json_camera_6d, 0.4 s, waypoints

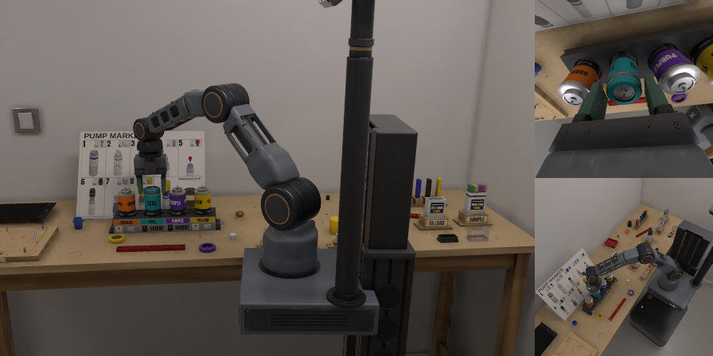R -359 31 1668, -1 96 28, 99 -3 12, 59. Base. Camera 647, 1 -96 -29
{"arm": {"position": [-0.359, 0.031, 1.668], "rotation": [-0.125, -0.283, 0.951, 0.992, -0.025, 0.123], "gripper": 0.059}, "base": [0.000, 0.000, 0.000]}

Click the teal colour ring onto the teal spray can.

{"arm": {"position": [-0.359, 0.015, 1.662], "rotation": [-0.125, -0.284, 0.951, 0.992, -0.024, 0.124], "gripper": 0.059}, "base": [0.000, 0.000, 0.000]}
